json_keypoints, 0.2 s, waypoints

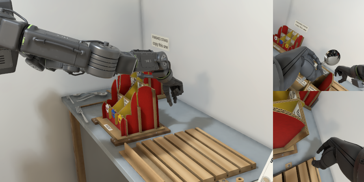R 669 -135 122, 6 -18 -98, 80 59 -6, 14, tips 13 21 105, 13 58 105, 5 36 62, -8 34 56, -18 33 50. L 523 14 237, 64 -68 -36, -73 -68 -2, 0, tips 14 -32 90, 16 -44 91, 5 -37 57, -8 -35 50, -18 -33 45. Base. Camera 36 -1334 612, 36 88 -31, 92 -39 -6
{"right": {"points": [662.0, -112.9, 239.8, 655.9, -144.7, 123.0, 683.1, -124.7, 121.1], "thumb": [12.5, 20.8, 104.6], "index": [12.6, 58.0, 105.1], "middle": [5.5, 36.5, 62.1], "ring": [-8.3, 34.0, 55.7], "little": [-18.0, 33.1, 49.7]}, "left": {"points": [446.3, 95.7, 280.4, 515.6, 7.2, 237.2, 530.3, 20.8, 237.6], "thumb": [14.4, -31.8, 90.2], "index": [16.3, -43.7, 91.5], "middle": [4.9, -36.8, 56.7], "ring": [-7.9, -34.6, 50.1], "little": [-17.6, -33.4, 45.4]}, "base": [0.0, 0.0, 0.000]}

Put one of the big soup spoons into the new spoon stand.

{"right": {"points": [661.8, -112.7, 239.9, 655.7, -144.6, 123.1, 683.0, -124.6, 121.1], "thumb": [12.4, 20.9, 104.6], "index": [12.3, 57.5, 105.2], "middle": [5.4, 36.7, 61.8], "ring": [-8.3, 34.1, 55.3], "little": [-17.6, 33.1, 48.9]}, "left": {"points": [452.9, 95.8, 275.4, 531.3, 12.8, 237.1, 545.0, 28.1, 237.4], "thumb": [15.1, -35.6, 87.9], "index": [16.4, -40.7, 89.4], "middle": [4.9, -36.8, 56.8], "ring": [-8.0, -34.7, 49.8], "little": [-16.8, -33.7, 46.1]}}
